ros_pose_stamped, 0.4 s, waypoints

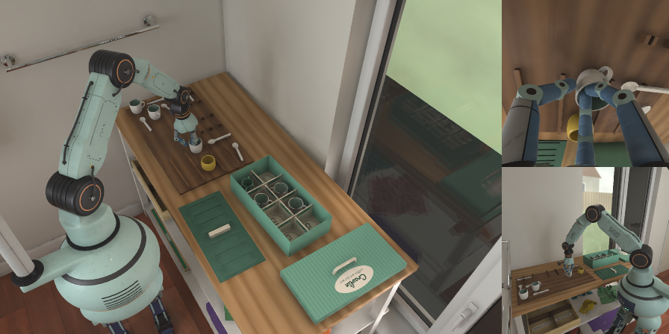R 251 -476 63, -3 -11 -99, -32 -94 11, 9, tips 0 -23 146, 7 4 146, -6 4 146. Base. Camera -956 -32 1274, 58 -35 -73, -52 -85 0
pose: {position: {x: 0.2514, y: -0.4758, z: 0.0625}, orientation: {x: 0.985, y: -0.165, z: -0.008, w: 0.055}}
gripper: {position: 0.0094}
thumb: {thumb_x: 0.0000, thumb_y: -0.0226, thumb_z: 0.1461}
index: {index_x: 0.0068, index_y: 0.0043, index_z: 0.1464}
middle: {middle_x: -0.0063, middle_y: 0.0040, middle_z: 0.1463}
base: {forward: 0.0000, left: 0.0000, turn_left: 0.000}

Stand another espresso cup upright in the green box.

pose: {position: {x: 0.2514, y: -0.4756, z: 0.0613}, orientation: {x: 0.985, y: -0.166, z: -0.008, w: 0.055}}
gripper: {position: 0.0000}
thumb: {thumb_x: 0.0000, thumb_y: -0.0165, thumb_z: 0.1457}
index: {index_x: 0.0021, index_y: 0.0009, index_z: 0.1456}
middle: {middle_x: -0.0021, middle_y: 0.0012, middle_z: 0.1454}
